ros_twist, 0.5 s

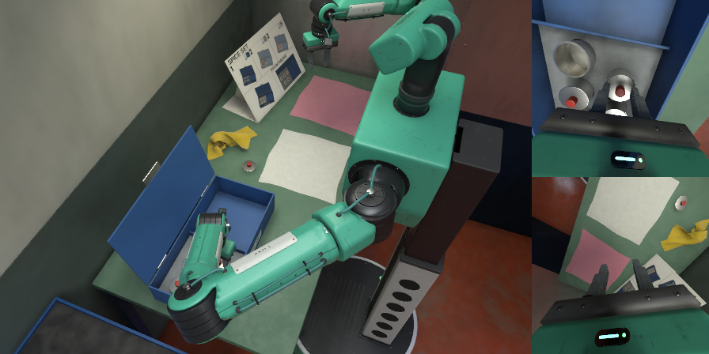R 382 -414 1221, -1 1 -100, 76 64 0, 44. L 460 280 933, 0 0 -100, -100 0 0, 36. Base. Camera 84 794 2135, 24 -57 -78, -93 -37 -1

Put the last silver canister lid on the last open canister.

right_twist: {linear: {x: 0.000, y: 0.000, z: 0.000}, angular: {x: 0.00, y: 0.00, z: 0.00}}
right_gripper: {position: 0.044}
left_twist: {linear: {x: 0.000, y: -0.002, z: 0.068}, angular: {x: 0.00, y: 0.00, z: 0.00}}
left_gripper: {position: 0.036}
cmd_vel: {linear: {x: 0.000, y: 0.000}, angular: {z: 0.000}}
